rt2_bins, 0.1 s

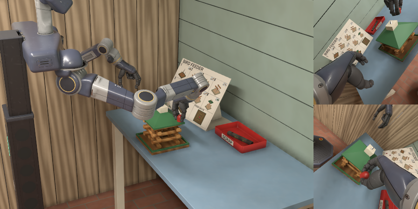R 573 -190 176, 1 0 -100, -14 99 0, 18, tips 15 30 124, 23 63 125, 5 64 126, -10 43 56, -22 42 51. L 456 164 226, 0 0 -100, -94 35 0, 60, tips 15 -9 124, 24 -84 126, 6 -85 126, -10 -40 66, -21 -39 59. Base. Camera -254 -1771 1021, 38 84 -40, 91 -41 1

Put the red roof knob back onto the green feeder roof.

0 125 136 138 128 129 141 245 128 128 128 128 128 128 128 128 128 128 128 128 128 128 128 128 128 128 128 128 128 95 128 128 128 128 128 128 128 128 128 128 128 128 128 128 128 128 128 128
